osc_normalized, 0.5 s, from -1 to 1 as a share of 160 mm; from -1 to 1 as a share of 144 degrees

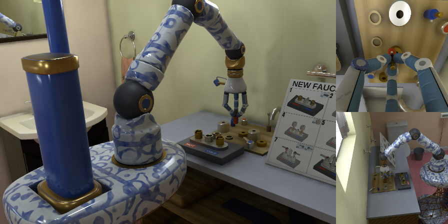R 579 34 106, 2 1 -100, 88 -47 1, 6, tips 0 -10 146, 10 6 146, -10 6 146. Base. Camera -497 -747 539, 64 70 -30, 72 -69 -7

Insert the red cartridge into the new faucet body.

[-0.503, 0.148, 0.100, -0.001, -0.001, 0.333, 0.88, 0.000, 0.000, 0.000, 0.000, 0.000, 0.000, 0.000, 0.000, 0.000, 0.000, 0.000, 0.000]
